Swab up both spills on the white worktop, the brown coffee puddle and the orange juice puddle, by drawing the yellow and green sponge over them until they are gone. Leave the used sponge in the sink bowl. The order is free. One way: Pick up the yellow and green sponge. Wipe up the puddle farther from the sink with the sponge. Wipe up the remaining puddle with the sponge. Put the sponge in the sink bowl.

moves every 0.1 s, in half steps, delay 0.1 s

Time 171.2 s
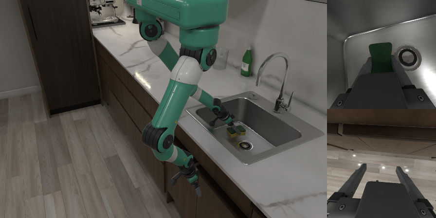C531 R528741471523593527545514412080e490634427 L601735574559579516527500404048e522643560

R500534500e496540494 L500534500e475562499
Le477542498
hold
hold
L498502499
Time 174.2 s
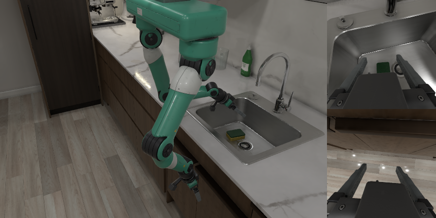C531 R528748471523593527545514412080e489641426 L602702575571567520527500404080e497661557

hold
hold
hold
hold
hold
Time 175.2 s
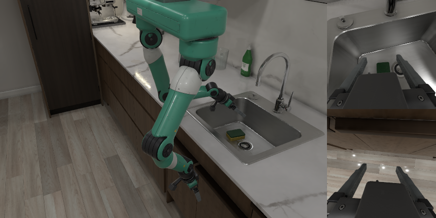C531 R528748471523593527545514412080e489641426 L602702575571567520527500404080e497661557

hold
hold
hold
hold
hold
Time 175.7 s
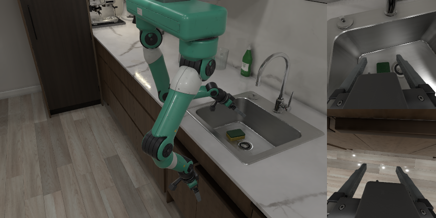C531 R528748471523593527545514412080e489641426 L602702575571567520527500404080e497661557

done
